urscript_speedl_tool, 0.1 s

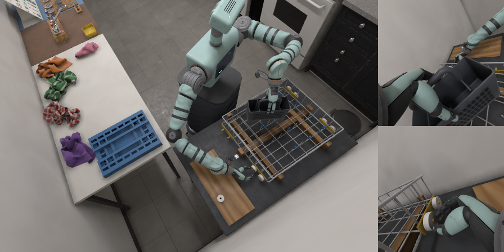R 233 1190 299, 83 36 43, 41 13 -90, 12, tips 9 27 104, 19 53 105, 5 51 105. L 315 946 572, 0 100 0, -1 0 100, 72, tips 13 3 105, 20 -84 106, 6 -81 105. Base. Camera 2101, -9 89 44, 100 10 0

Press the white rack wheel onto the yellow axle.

speedl(in_tool([-0.016, 0.019, -0.070, 0.00, 0.00, 0.00]), a=5) # right
rq_move(255) # right
set_thumb([-0.004, -0.035, 0.008]) # right
set_index([-0.002, 0.015, 0.008]) # right
set_middle([0.008, 0.025, -0.001]) # right
speedl(in_tool([-0.009, -0.002, 0.003, 0.00, 0.00, 0.00]), a=5) # left
rq_move(74) # left
set_thumb([0.000, 0.000, 0.000]) # left
set_index([0.000, 0.000, 0.000]) # left
set_middle([0.000, 0.000, 0.000]) # left
set_base([0.001, 0.002, 0.01])
